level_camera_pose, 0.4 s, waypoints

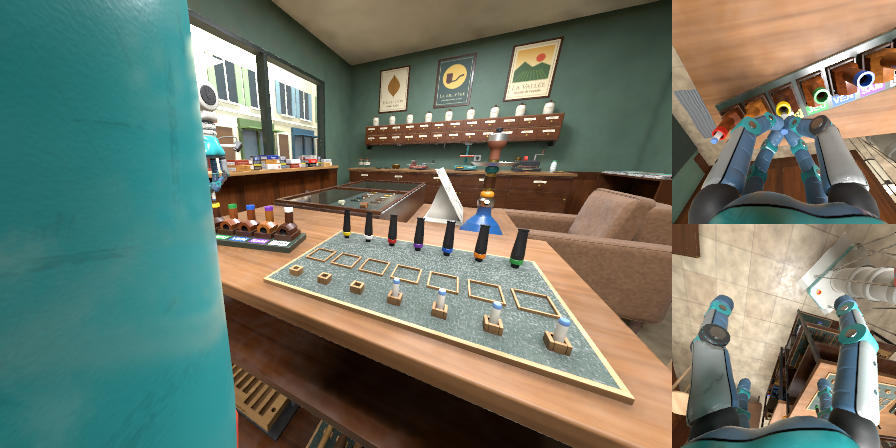R 382 -62 -209, 0 100 0, -53 -1 85, 126, tips 0 -73 123, 72 0 123, 0 72 123, -72 0 123. L -325 76 591, 1 100 0, 99 -1 13, 4, tips 0 9 122, 9 0 122, 0 -8 123, -9 0 123. Base. Head 58 16. Camera 1066, 0 28 96, 100 0 0
R596484198500600500447499585126t500500500i500500500m500500500r500500500 L419519398501600500599499513004t500500500i500500500m500500500r500500500 B500500500 E500500

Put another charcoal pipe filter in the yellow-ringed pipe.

L418519398501600500599499513000t500496498i493500497m500507496r507500496
